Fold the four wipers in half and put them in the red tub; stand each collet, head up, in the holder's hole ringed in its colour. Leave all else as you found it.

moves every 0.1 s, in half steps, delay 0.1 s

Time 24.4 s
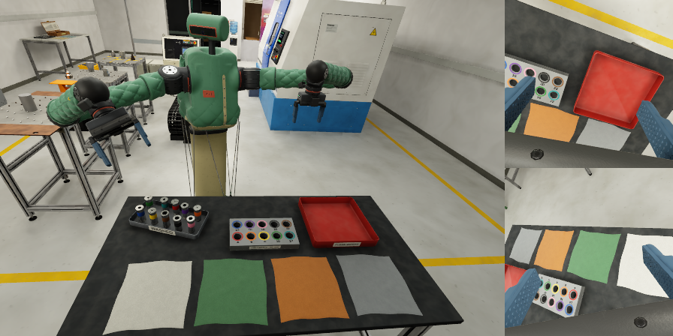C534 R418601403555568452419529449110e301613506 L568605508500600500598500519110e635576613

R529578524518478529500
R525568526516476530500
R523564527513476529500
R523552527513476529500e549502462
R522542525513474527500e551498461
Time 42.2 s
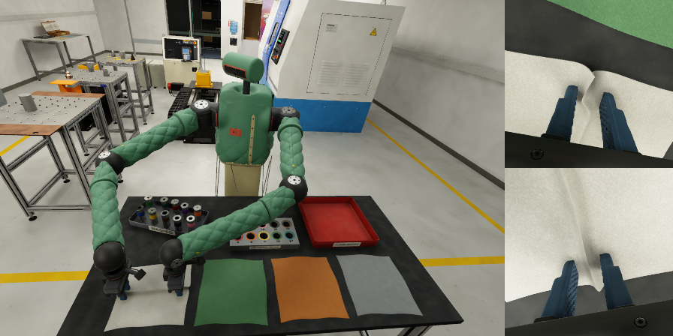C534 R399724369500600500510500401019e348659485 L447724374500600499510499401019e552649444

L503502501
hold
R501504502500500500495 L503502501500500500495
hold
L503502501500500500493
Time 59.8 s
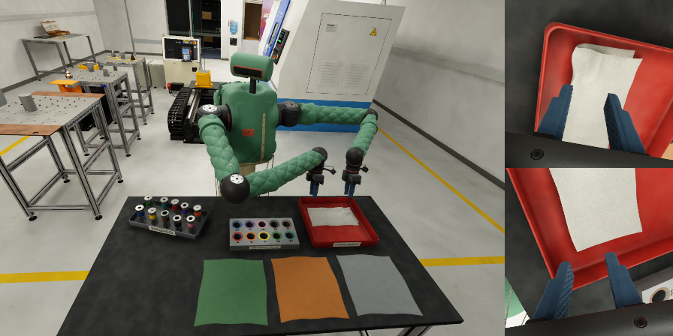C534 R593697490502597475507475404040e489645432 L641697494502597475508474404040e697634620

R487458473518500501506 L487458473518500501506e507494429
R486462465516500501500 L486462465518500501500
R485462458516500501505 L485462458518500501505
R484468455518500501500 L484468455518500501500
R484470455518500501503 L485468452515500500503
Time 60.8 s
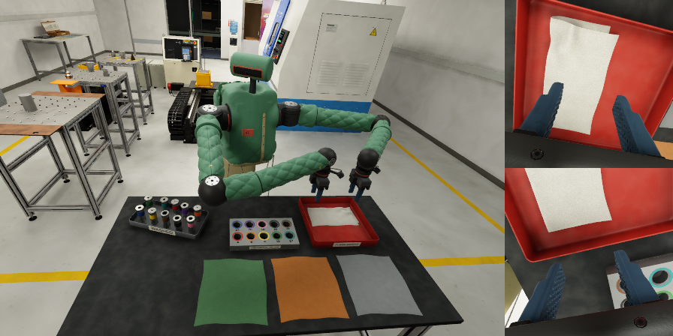C534 R587684471500600499508499400054e470644428 L636684474500600499508499400054e698631585

Re503506501
L498494501500500500500
hold
R496498500 L496496500
R489498494 L487498495
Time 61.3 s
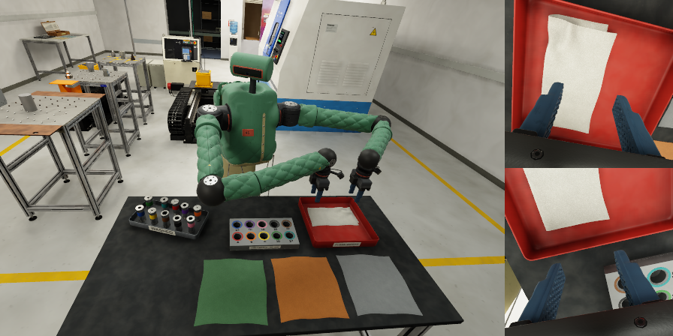C534 R587684470500600499508499400054e469644428 L636684474500600499508499400054e697631584

R478496490 L477498489
R468496484 L467496482
R460498479 L461496478
R453498473 L455498474
R446498470 L449498471
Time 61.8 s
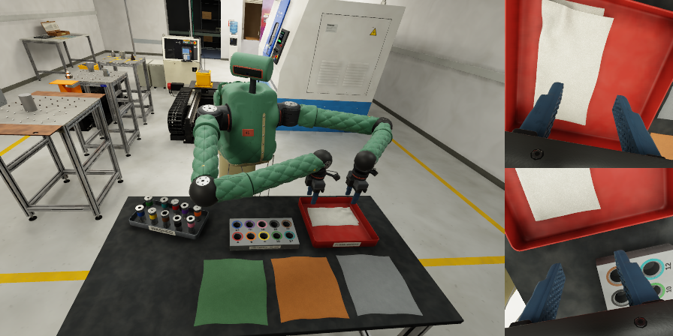C534 R579684465500600499508499400054e460644427 L628684468500600499508499400054e696631575

R440498466 L442496465
R431498461 L435498459500502500500
R427498456501502502500 L429498456
R421498453e416498503 L423498452e467500405
R416498451 L419498447e463496405
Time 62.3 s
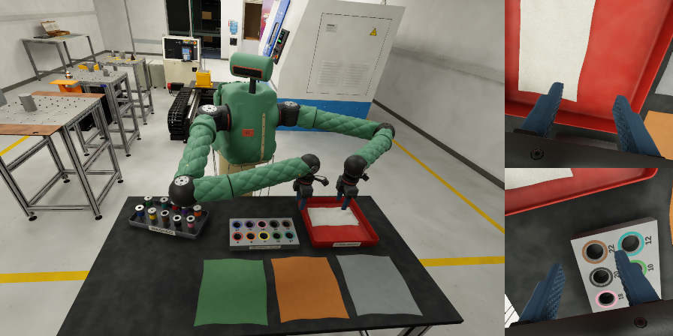C534 R562684453500600500507500400054e440644426 L612684457500600500507500400054e690632555

R410498447 L413498445
R409500445 L411500444500502500500
R412500448500502500500e410502519 L415498444
R415502449e415500521 L416500446
R419500449e424496522 L422500450
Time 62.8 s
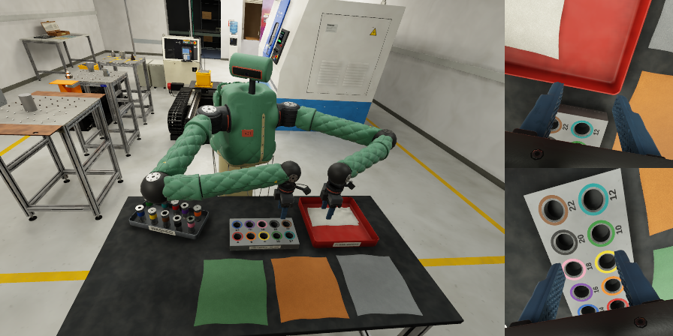C534 R540685439500600500506500400054e415644430 L590685441500600500507500400054e679631531

R419502449 L422504450
R422500450 L425502451
R423502452 L426502450498502501500
R428502454 L432502452
R432502457 L433504456e440506435
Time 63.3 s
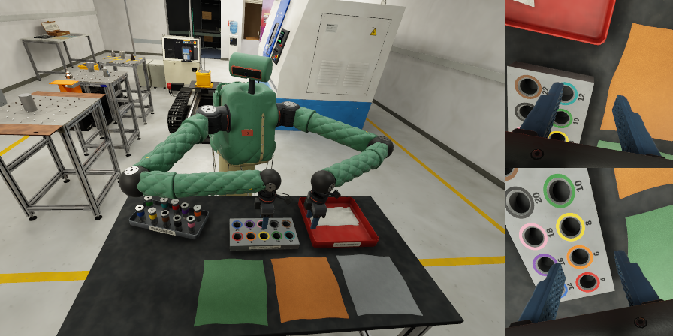C534 R520686425500600500506500400054e395643437 L571686427500600500506500400054e665633512

R434504458500502500500 L434504458e439502438
R437504459 L439504458500500500500
R439504458 L441506457
R442504460e467500519 L444506460
R445506461e469498519 L447506461498502501500
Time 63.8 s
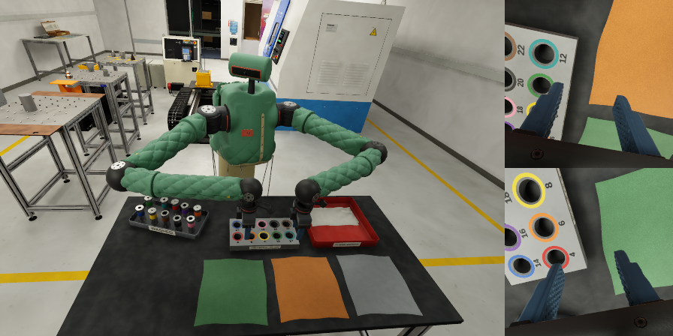C534 R502688411500600500505500400054e381643444 L553689414500600500505500400054e650634498

R448506464e473500517 L450506463
R448506464 L450506463
R451506465 L453506464
R454506466 L456506465
R456508465 L458508466
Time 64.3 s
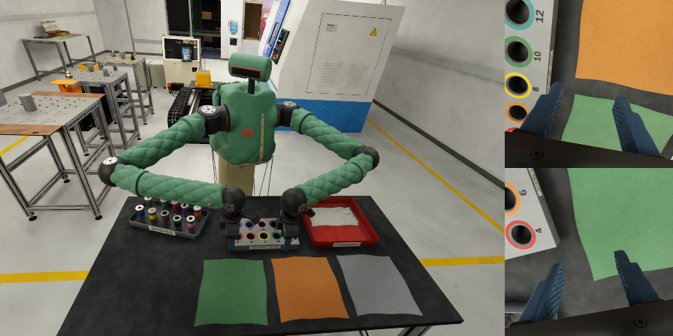C534 R490691402500600500505500400054e372642450 L542691404500600500505500400054e637635488

R458508466498502501500 L461508467e439506464
R462508469 L463508468
R464508470e494500505 L466508469
R468508473500500500500 L467510471
R468510473 L470510472500502500500
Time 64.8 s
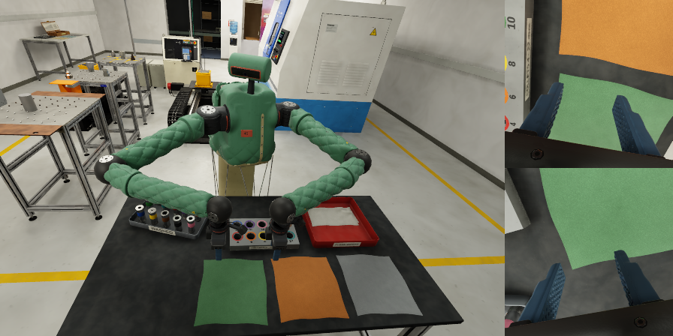C534 R478694392500600500504500400054e368642453 L531695394500600500505500400054e625636481

R471512476 L473512475
R473510475 L473512475
R478512475 L478512475
R480512476 L479512479
R481512478 L484512479
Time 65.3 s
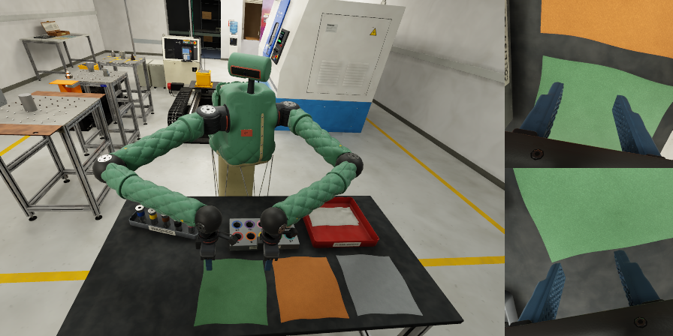C534 R472699385500600500504500400054e366643454 L524699387500600501504501400054e616638477

R485512481 L485514481
R487512482 L488514479
R489514481 L489516481
R492516482 L492514484
R495516485 L497516484
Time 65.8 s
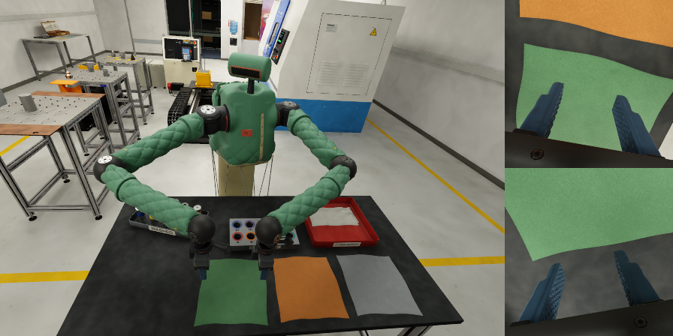C534 R469703380500600500504500400054e366645454 L522703382500600501504501400054e609641474

R499514487 L498516486
R499516489 L499518489
R499524489 L498524492
R500530491 L501532493e471518494
R502534495e518514487 L502536495e472522495
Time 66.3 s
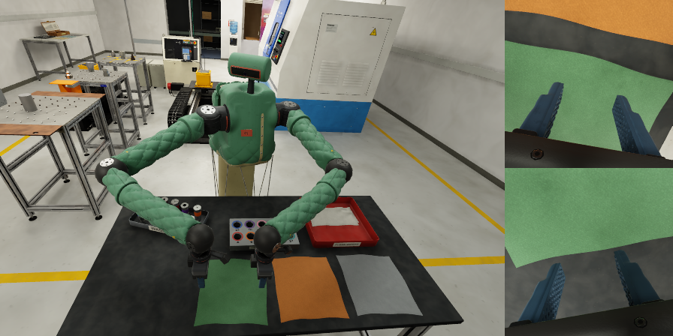C534 R468710376500600500504500400054e368648454 L521711378500600501504501400054e605644473

R502538495 L502534495
R503534497 L501532497
R502530499 L502528499
R502518499 L502522499
R502514499 L502516499
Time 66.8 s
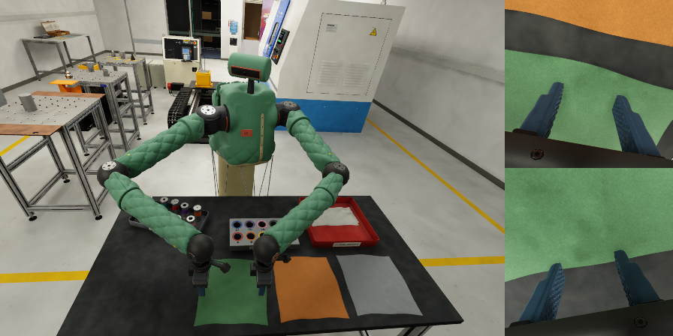C534 R468718374500600500504500400054e369650453 L521719376500600501504501400054e603649473

R503514501 L501514502
R501516502 L501516502
R501516502 L501516502
R501514502 L502514504
R501508502 L502510504
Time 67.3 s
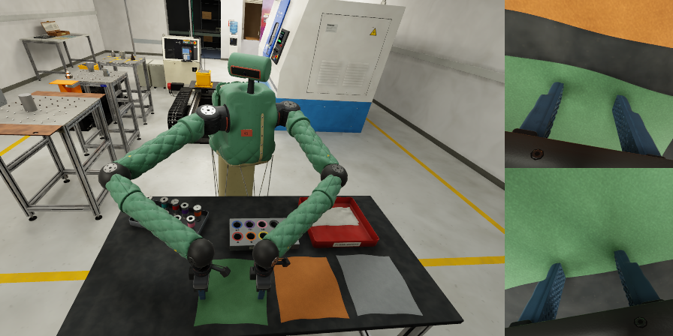C534 R469723374500600500504500400054e370652453 L521724376500600500504500400054e602652474

R502504504 L502504504
L502504504
hold
hold
R501502502500500500494 L502504504500500500494
hold
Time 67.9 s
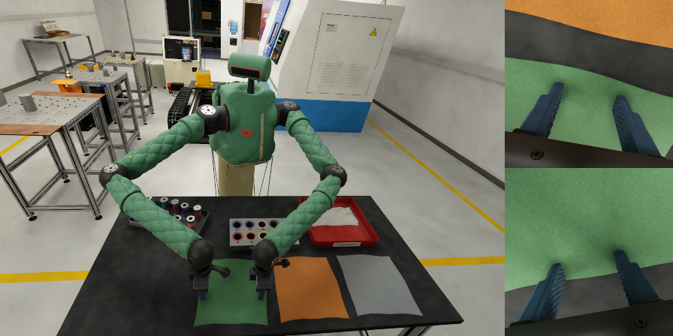C534 R469724374500600500504500400054e370652453 L521724376500600500504500400054e602652474

hold
hold
R502502504500500500493 L501504502501500502493
hold
hold
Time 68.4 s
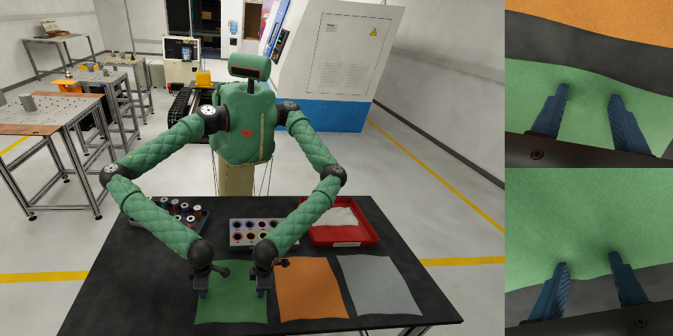C534 R469724374500600500504500400043e370652453 L521724376500600500504500400042e602652474

L502504504
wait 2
R501496502 L502496504500500500500
hold
L502498504500500500503
R502496504500500500503
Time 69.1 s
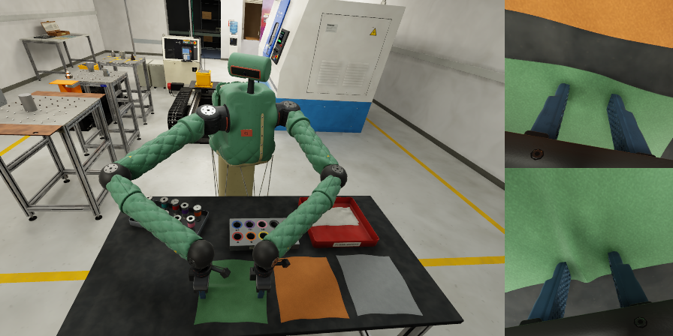C534 R469724374500600500504500400042e370652453 L521724376500600500504500400042e602652474

R502498504500500500503
hold
R502500504 L501500502
R502502504500500500494 L501502502500500500490
R502504504 L501502502500500500490
R501504502500500500490
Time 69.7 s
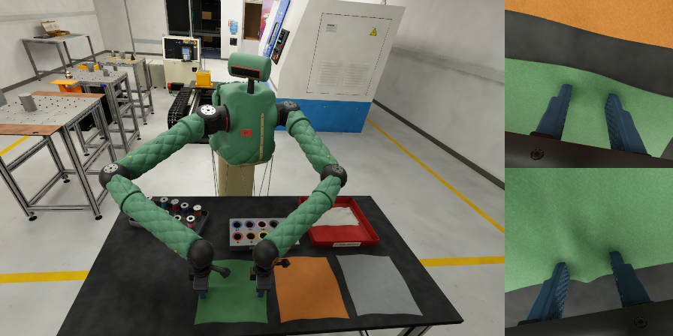C534 R469724374500600500504500400037e370652453 L521724376500600500504500400035e602652474

L502502504500500500503
R501504502500500500495 L502502504500500500495
hold
hold
hold
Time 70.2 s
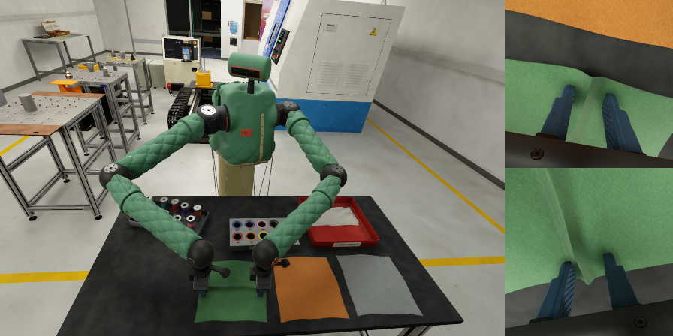C534 R469724374500600500504500400031e370653453 L521724376500600500504500400031e602652474

R500504504500500500493 L501502502501500502493
hold
R501504502500500500493 L502502504500500500494
hold
hold
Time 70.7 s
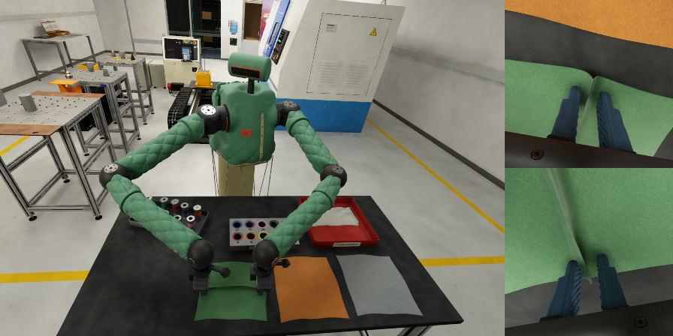C534 R469724374501600500504500400018e370653453 L521724376500600500503500400019e602652474

R500504504500500500494 L502502504500500500493
hold
hold
R499504503501500502493 L502502504500500500495
R501504502501500502493
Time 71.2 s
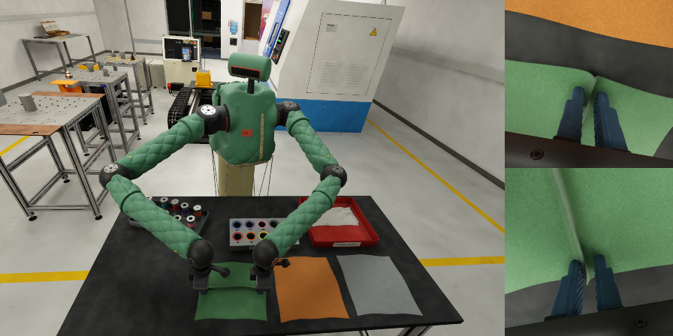C534 R469724374500600500504500400005e370653453 L521724376500600499503499400006e602652474

R501504502500500500503
L501502502501500502503
hold
hold
R501496502 L502496504
hold
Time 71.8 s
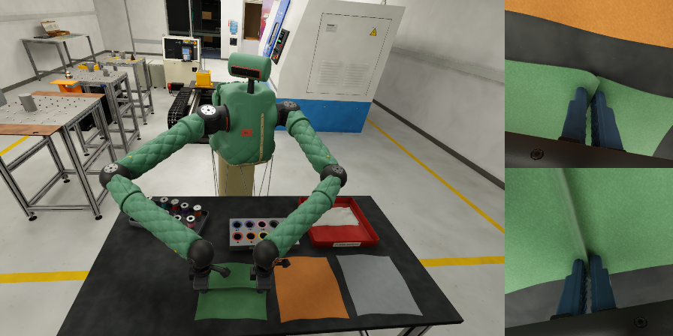C534 R469724374500600500504500400006e370653453 L521724376500600500503500400008e602652474

L501498502
hold
hold
R502500504 L501500502
R502504504500500500495 L502502504500500500495
hold
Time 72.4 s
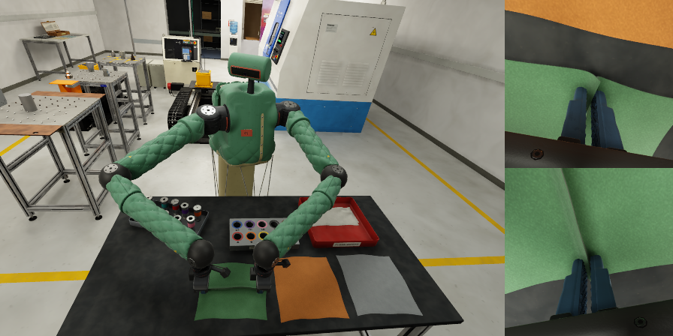C534 R469724374501600500504500400006e370653453 L521724376500600500503500400006e603652474

L501502502
R501504502
hold
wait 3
R501498502 L501496502
R501490502 L501488502
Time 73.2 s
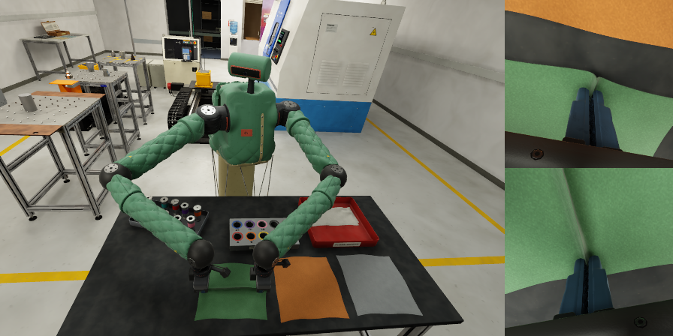C534 R469724374500600500504500400002e370653453 L521724376500600500503500400002e602652474

R501480502 L503480503
R502472504 L503472505
R503466505 L503466505
R502464504 L502464504
R503462501 L502462504499500498500
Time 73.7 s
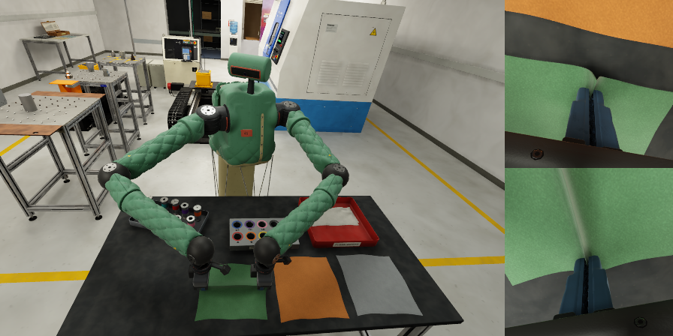C534 R469718374501600500504500400002e369651453 L522718376500600500503500400002e604650474

R503460501 L502460504
R503456503 L501454502e485484496
R502452504 L502452504e487478495
R502446504 L502446504
R502444504 L503444503
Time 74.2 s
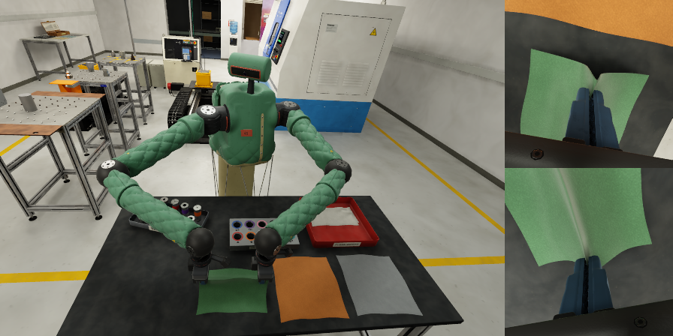C534 R469707374501600500504500400002e369647453 L522706376500600500503499400002e605643473

R502438504e512480488 L502438504
R501434502 L502436504
R503430501 L503432503
R507434506 L507434506
R525436511 L525436511e505472502
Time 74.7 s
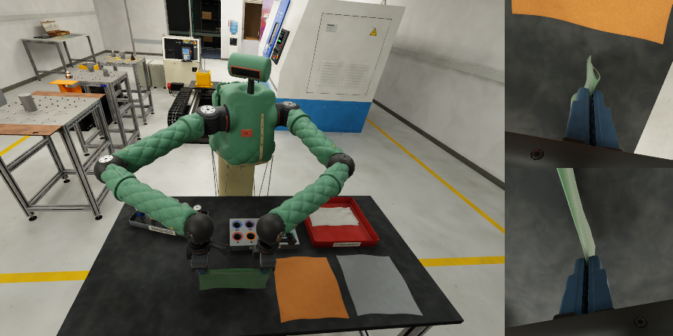C534 R470689375501600500504500400002e369642452 L523689377500600500503500400002e606636473

R543438518 L546436519
R563448526499500503500 L564448525
R573464530 L573468530
R573480530e550498466 L573484530
R568492528 L569492530e548504522
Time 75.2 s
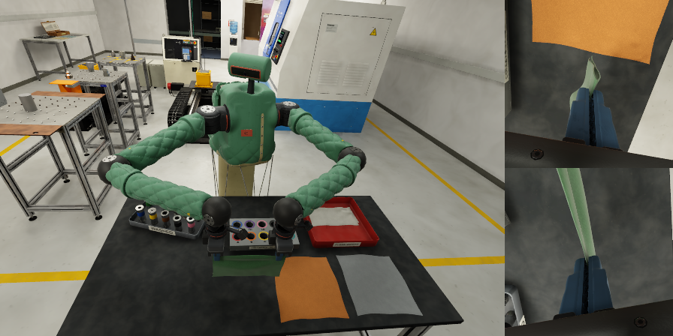C534 R486680381499600500504500400002e377638446 L539680383500600499503499400002e621631479

R566498529 L564496530e545500521
R567496531 L567494531500498500500
R568498533 L570500532
R571496531 L574498532
R571496531 L571498531
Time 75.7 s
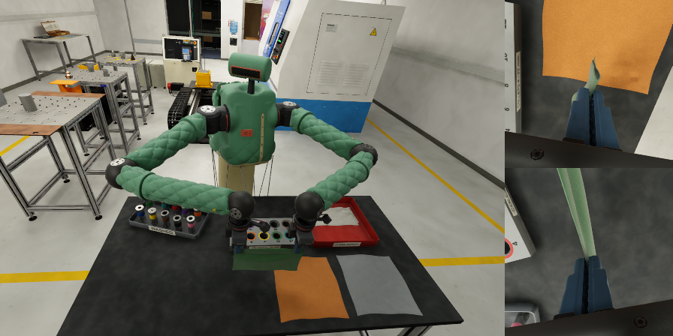C534 R502680388500600500504500400002e388639440 L555680390500600499504499400002e637630488

R571496531 L571498531e545508530
R570498532 L570496534e545502532
R570498534 L571494535
R573498535 L574498536
R575496534500498500500 L575498534
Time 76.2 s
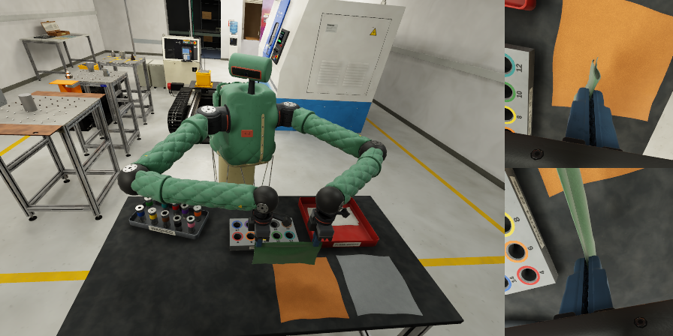C534 R523680397500600500504500400002e401640434 L576680400500600499504499400002e652631499

R575498534 L575498534500498500500
R576498536e569502477 L576498536e541508541
R574498536 L575498538e540504539
R577498537 L577498537e542502544
R578500537 L579498538
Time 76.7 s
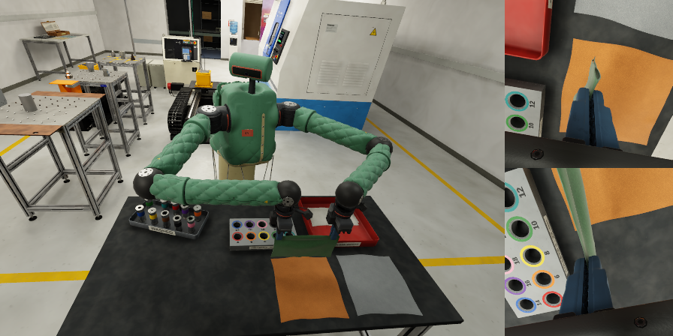C534 R540680405500600500505500400002e417641429 L593680408500600499505499400002e666631513

R578498537500498500500 L579498538
R579498538 L578500541502498499500
R580500540e578506488 L580500540
R579500538e584504490 L577498539
R577498539500498500500e584504492 L577498539
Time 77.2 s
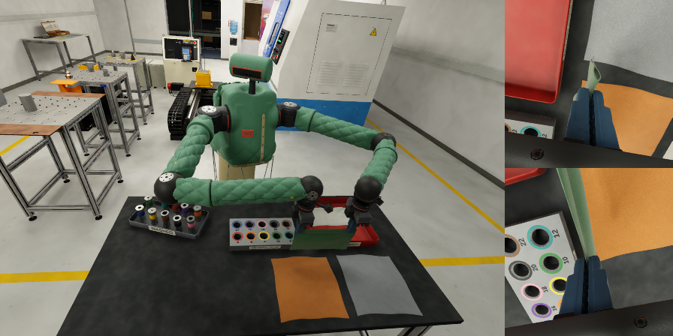C534 R564681416499600500506500400002e437641426 L616681419500600500506500400002e677631529

R572502537e577510495 L573502539500498500500
R569500534e573506497 L569500536
R563498531 L562498533
R558500531499498498500 L559500532
R553500529 L553498529
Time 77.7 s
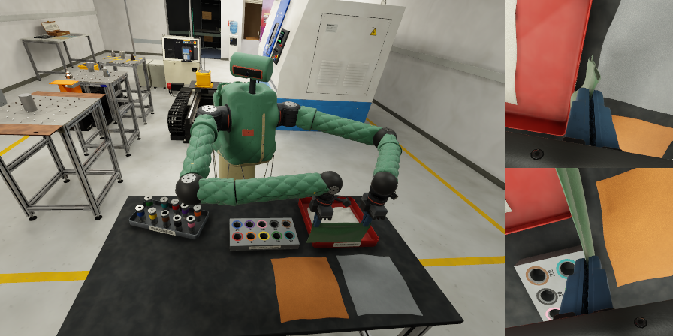C534 R580682424499600500507500400002e454641426 L633682428500600499507499400002e686632544

R549500526 L547498527
R543498522 L544498524499498498500e511502524
R539498522 L539500522e508498518
R533498520 L533498520
R528500518 L528498518
